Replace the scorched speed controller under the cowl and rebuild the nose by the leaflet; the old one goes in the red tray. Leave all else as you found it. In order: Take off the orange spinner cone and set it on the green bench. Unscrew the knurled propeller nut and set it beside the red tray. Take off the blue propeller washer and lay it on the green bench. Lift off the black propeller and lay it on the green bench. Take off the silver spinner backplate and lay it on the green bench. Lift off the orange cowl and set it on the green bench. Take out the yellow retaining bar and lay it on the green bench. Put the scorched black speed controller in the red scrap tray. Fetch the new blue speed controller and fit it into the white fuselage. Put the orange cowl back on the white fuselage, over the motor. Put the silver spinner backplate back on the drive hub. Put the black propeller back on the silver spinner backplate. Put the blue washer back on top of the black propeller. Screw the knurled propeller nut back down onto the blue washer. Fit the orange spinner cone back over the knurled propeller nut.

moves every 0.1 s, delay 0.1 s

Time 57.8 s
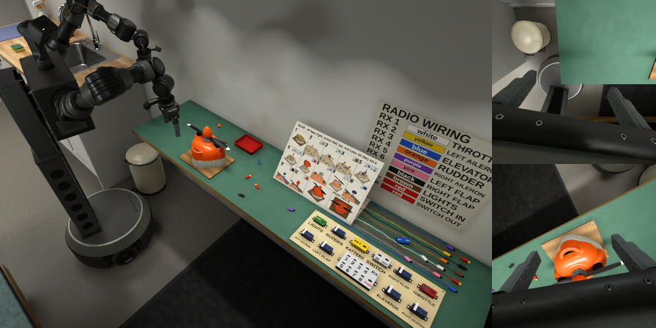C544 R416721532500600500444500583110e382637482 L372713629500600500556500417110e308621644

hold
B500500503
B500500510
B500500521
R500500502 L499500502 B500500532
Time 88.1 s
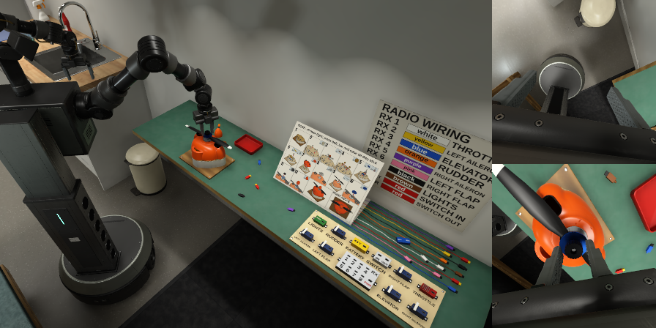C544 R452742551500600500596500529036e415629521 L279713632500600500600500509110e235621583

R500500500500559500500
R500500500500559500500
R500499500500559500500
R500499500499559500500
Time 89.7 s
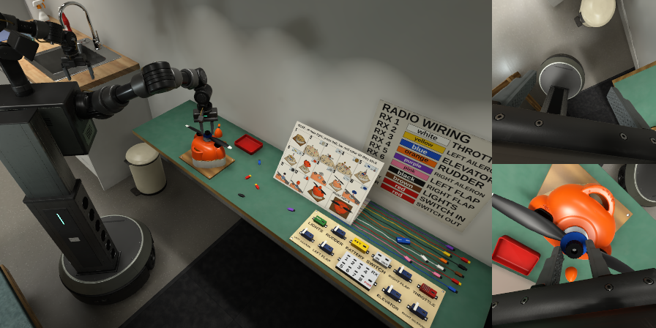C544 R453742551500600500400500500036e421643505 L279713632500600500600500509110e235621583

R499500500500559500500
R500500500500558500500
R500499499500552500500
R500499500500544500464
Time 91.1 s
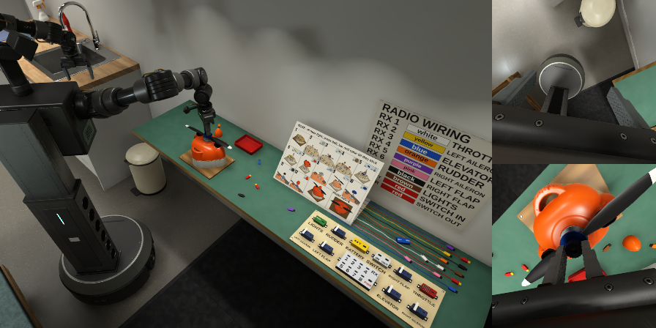C544 R452742551501600500460500592024e423649502 L279713632500600500600500509110e235621583

R502512501499463501500
R502511500499448501500
R501509500500440500500
R501509500500439500500
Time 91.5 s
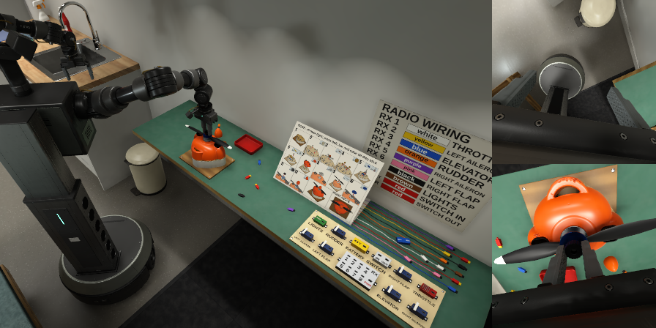C544 R452742551500600500416500554024e423647504 L279713632500600500600500509110e235621583

R502509500499439500500
R502509500499439500500
R502509500499438500500
R502509500499437500500
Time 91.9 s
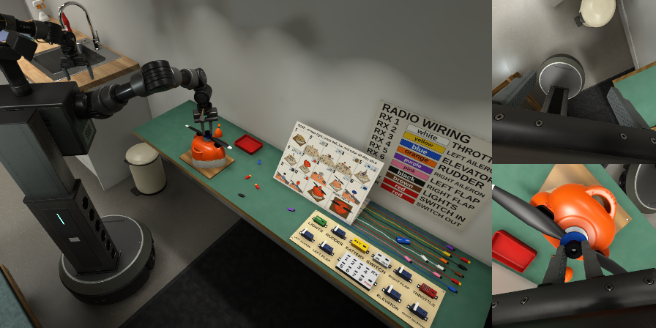C544 R452742551501600500405501470024e421643506 L279713632500600500600500509110e235621583

R502509500500438500500
R502508500500438501500
R502508500499438501500
R502508500500438500500
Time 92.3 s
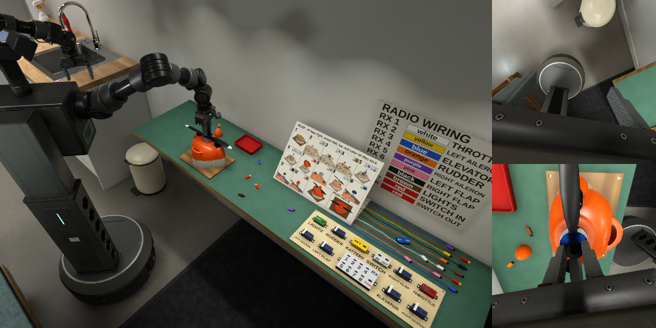C544 R452742551500600500464500407024e419639509 L279713632500600500600500509110e235621583

R502508500500439500500
R502508500500438500500
R502508500500438500500
R502508501500437500500
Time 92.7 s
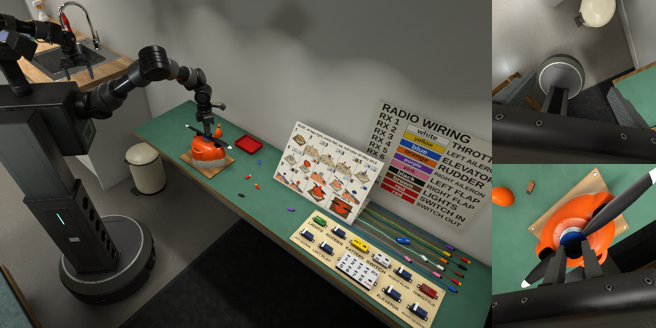C544 R452742551500600500549500413024e418634514 L279713632500600500600500509110e235621583

R502508501500438500500
R502508501500438500500
R502508501500438500500e500498511
R502508501500438500500
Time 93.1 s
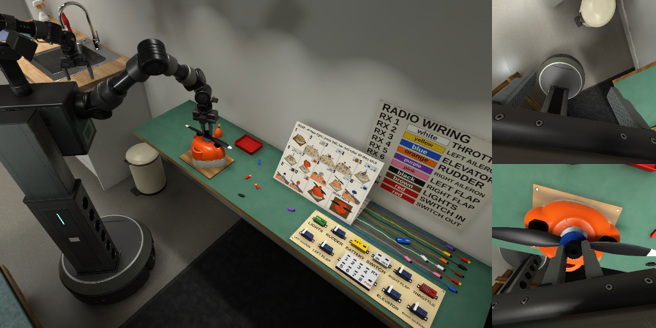C544 R452742551500600500599500484024e416631519 L279713632500600500600500509110e235621583

R502508500500438500500
R501508500500439500500
R501506500499445500500
R501504500499454500500
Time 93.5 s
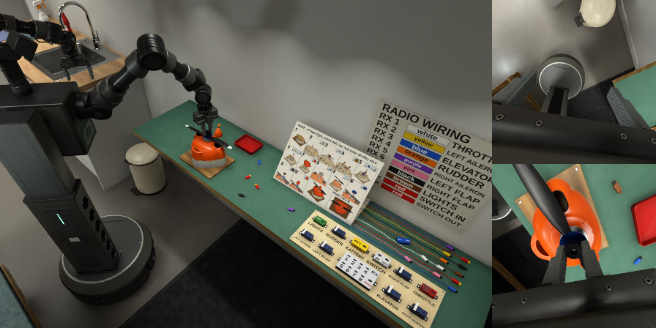C544 R452742551500600501576499565024e414628523 L279713632500600500600500509110e235621583

R500501500500471500500
R500499500500489500512
hold
hold
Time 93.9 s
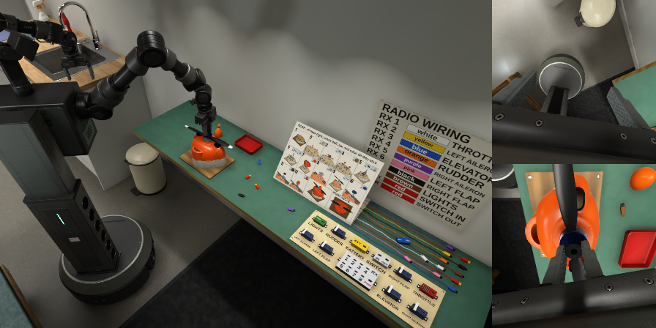C544 R453742551500600500550500587025e413626526 L279713632500600500600500509110e235621583

R499499500
R499499500500503500500
R500500500500518500500
R500500500500535500500
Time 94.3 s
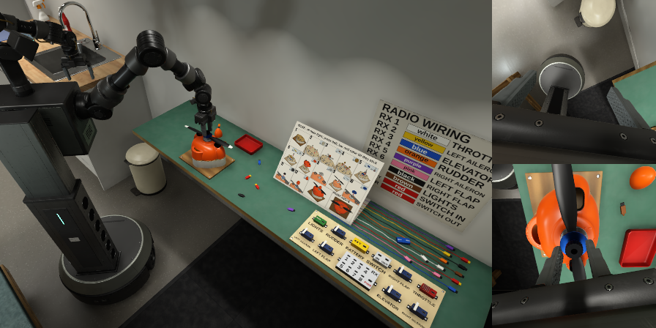C544 R452742551500600500554500584036e413626526 L279713632500600500600500509110e235621583

R500500500500548500500
R500500500500555500500
R500500500500558500500
R499500500500559500500
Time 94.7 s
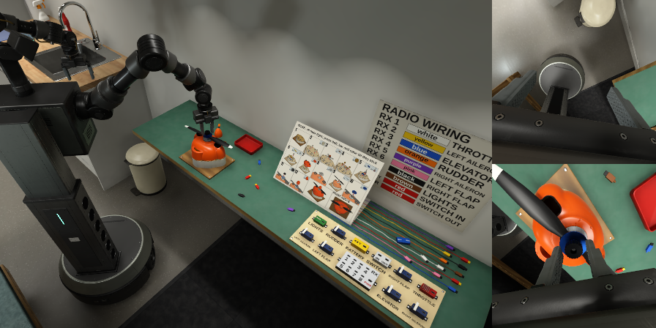C544 R453742551500600500596500529036e414628522 L279713632500600500600500509110e235621583

R499500500500558500500
R500500499500558500500
R500499500500559500500
R500500500500559500500
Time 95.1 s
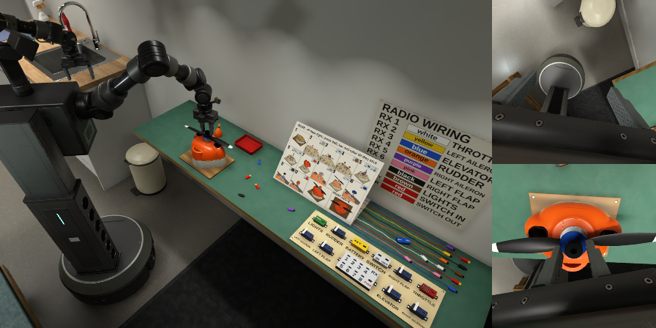C544 R453742551500600500584500446036e416631517 L279713632500600500600500509110e235621583

R500500500500559500500
R500500500499558500500
R499500500499558500500
R499500500500558500500
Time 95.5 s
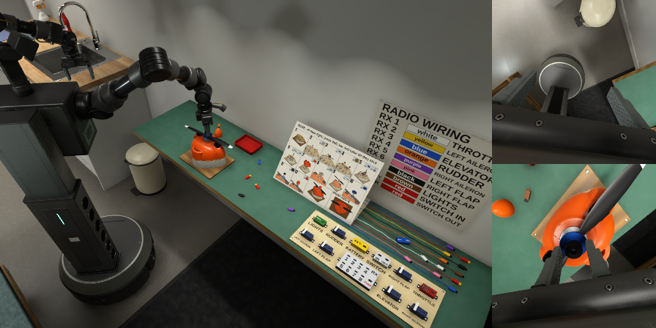C544 R453742551500600500515500401036e417634513 L279713632500600500600500509110e235621583

R499500500500560500500
R500499499500559500500
R500500500500558500500
R500500500500559500500
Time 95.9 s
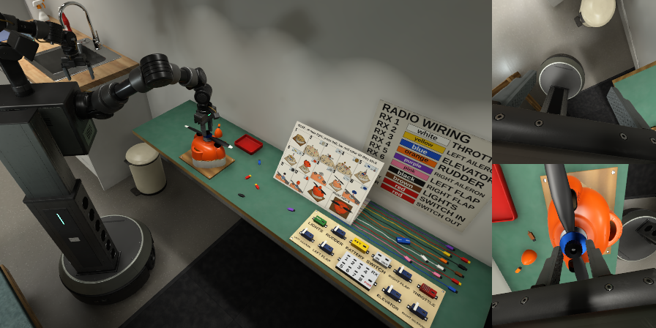C544 R452741551500600500435500424036e419638508 L279713632500600500600500509110e235621583

R499500500500560500500
R499500500499559500500
R499500500499559500500
R500500500500559500500
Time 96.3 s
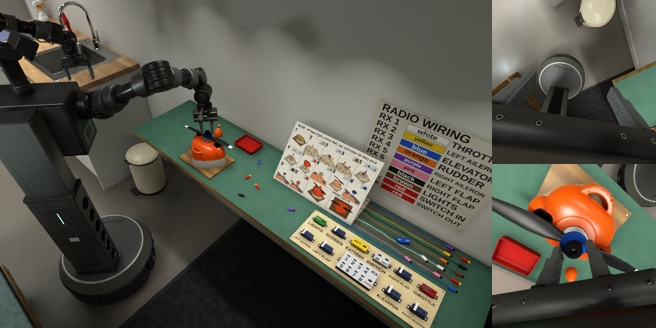C544 R452742551500600500400500500036e420643505 L279713632500600500600500509110e235621583

R500500500500560500500
R500499500500558500500
R500499500500552500500
R499500500500545500464
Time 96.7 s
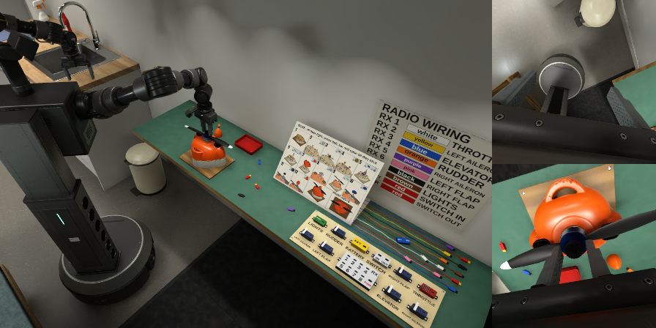C544 R452741551500600500441500581036e422648502 L279713632500600500600500509110e235621583

R499500500500527500500
R500500500500510500500
hold
hold
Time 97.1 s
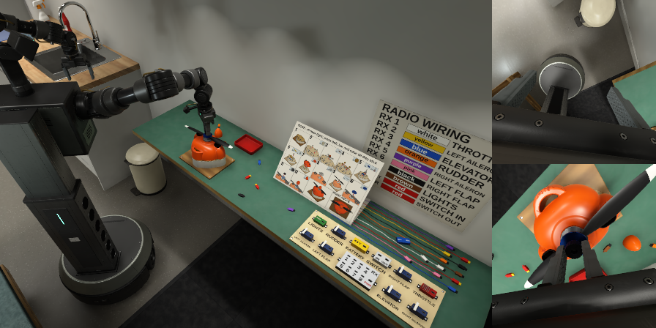C544 R452742551500600500462500593024e423649502 L279713632500600500600500509110e235621583

hold
R500503500
R501507500500498500500
R501510500500491500500
R501512500500481500500
R501512500499463500500
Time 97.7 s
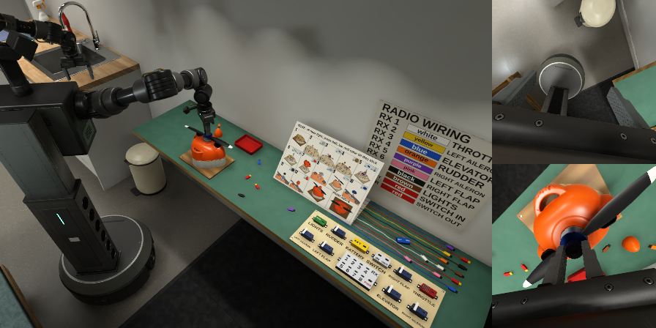C544 R452742551500600500458500591024e423649502 L279713632500600500600500509110e235621583

R501510500499447501500
R501509500499440501500
R501508500499439501500
R501508500499439500500
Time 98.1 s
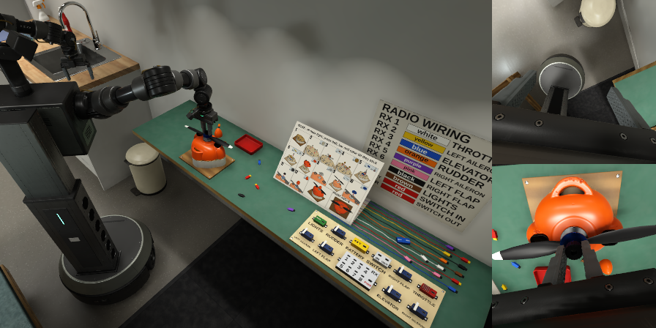C544 R452742551501600500411500545024e422646504 L279713632500600500600500509110e235621583

R501508500499438500500
R501508500499437500500
R500508500499438501500
R500508500499438501500
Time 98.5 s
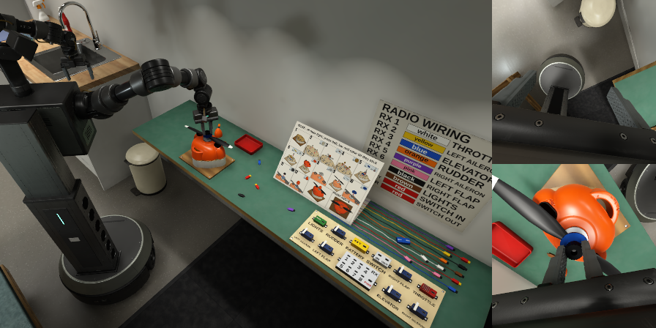C544 R453742551501600500409501459024e420641507 L279713632500600500600500509110e235621583

R500508500500438500500
R500508500500438500500
R500508500499438500500
R500508500499438501500
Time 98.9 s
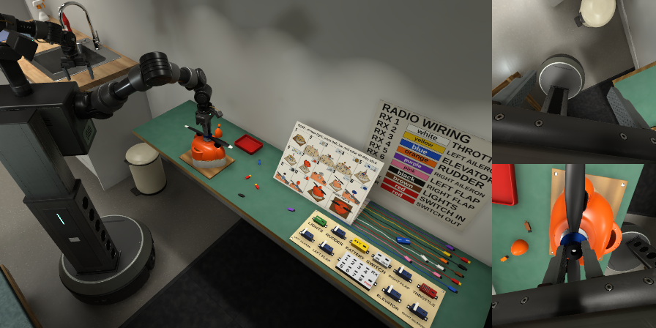C544 R453742551501600501474501404024e419637510 L279713632500600500600500509110e235621583

R500508500499438501500
R500508500500437501500
R500508499500438501500
R500508499499438501500
